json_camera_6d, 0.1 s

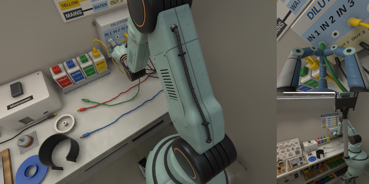R -142 -265 731, -51 -69 52, 33 40 85, 1, tips 0 -6 132, 8 5 133, -8 5 132. Base. Head -32 58. Camera 695, 0 -53 -85
{"arm": {"position": [-0.142, -0.265, 0.731], "rotation": [0.794, -0.607, -0.022, 0.330, 0.401, 0.854], "gripper": 0.001, "thumb": [0.000, -0.006, 0.132], "index": [0.008, 0.005, 0.133], "middle": [-0.008, 0.005, 0.132]}, "base": [0.000, 0.000, 0.000], "head": [-0.557, 1.011]}

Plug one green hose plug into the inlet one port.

{"arm": {"position": [-0.150, -0.275, 0.737], "rotation": [0.794, -0.607, -0.022, 0.330, 0.400, 0.855], "gripper": 0.000, "thumb": [0.000, 0.002, 0.127], "index": [-0.004, -0.002, 0.124], "middle": [0.004, -0.002, 0.124]}, "base": [0.000, 0.000, 0.000], "head": [-0.556, 1.011]}
